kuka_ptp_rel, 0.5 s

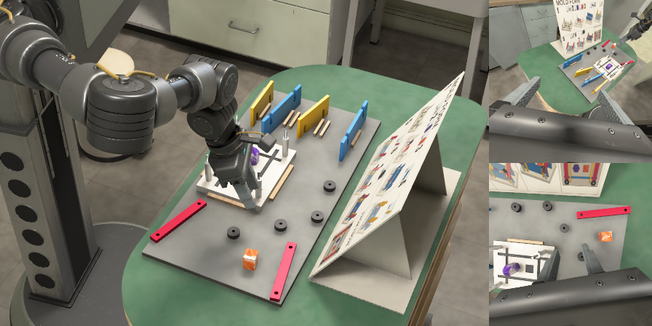R joints 103 38 -115 121 -64 -18 -18, 515 -242 119, 33 5 -94, 14 -99 0, 42. L joints 50 74 -25 111 -67 21 -107, 510 370 295, 43 -68 -59, -85 -53 0, 110. Torso joints 806. Base. Camera 821 -1314 1246, -21 70 -68, 96 28 -1

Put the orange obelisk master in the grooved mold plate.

R: PTP_REL {A1 -3.07, A2 8.68, A3 -1.50, A4 -6.86, A5 3.91, A6 -0.79, A7 -10.61}
L: PTP_REL {A1 -0.01, A2 0.07, A3 0.03, A4 0.00, A5 0.03, A6 0.08, A7 0.00}
